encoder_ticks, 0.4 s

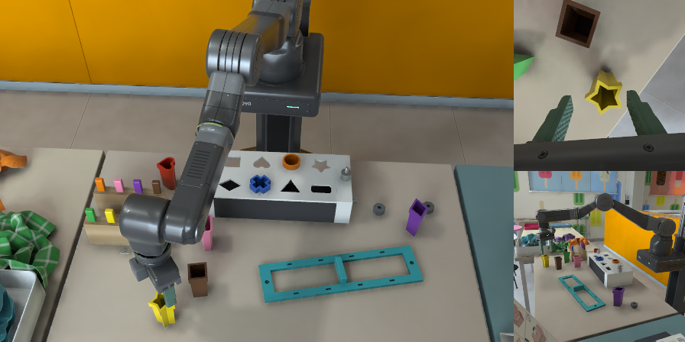R joints 7 76 19 0 85 45, 808 -155 111, -1 0 -100, 79 62 0, 62. Torso joints 488. Base. Camera 1396 104 1125, -67 -8 -74, -11 99 0
2126,2914,2266,2050,3015,2560,62,488,0,0,2048

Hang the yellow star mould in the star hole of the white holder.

2127,2927,2248,2049,3016,2559,62,488,0,0,2048
